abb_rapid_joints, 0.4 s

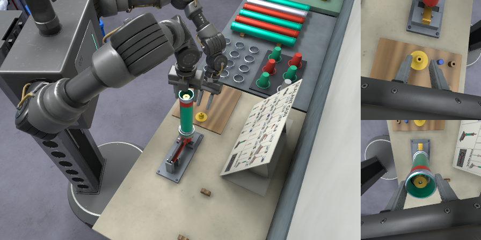R joints 130 1 -122 110 -48 28 -59, 449 -37 329, 0 0 -100, 97 -23 0, 56. L joints 87 24 -127 81 -30 32 -140, 520 122 80, -25 -52 -82, -90 43 0, 35. Torso joints 720. Base. Camera 472 -694 1109, -4 58 -82, 100 4 -2
T_ROB_R: MoveAbsJ [130.2,1.3,-122.5,110.0,-47.6,28.1,-59.3], vmax, fine, tool0;
T_ROB_R: g_MoveTo 55.9;
T_ROB_L: MoveAbsJ [87.3,23.7,-126.6,80.8,-30.4,31.5,-139.7], vmax, fine, tool0;
T_ROB_L: g_MoveTo 35.0;
Set_torso [720.2];
Set_base [0.0,0.0,0.0];

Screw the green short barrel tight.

T_ROB_R: MoveAbsJ [128.7,2.0,-120.6,109.9,-50.2,27.4,-35.5], vmax, fine, tool0;
T_ROB_R: g_MoveTo 49.9;
T_ROB_L: MoveAbsJ [87.1,23.6,-126.7,80.6,-30.4,31.5,-139.7], vmax, fine, tool0;
Set_torso [721.5];
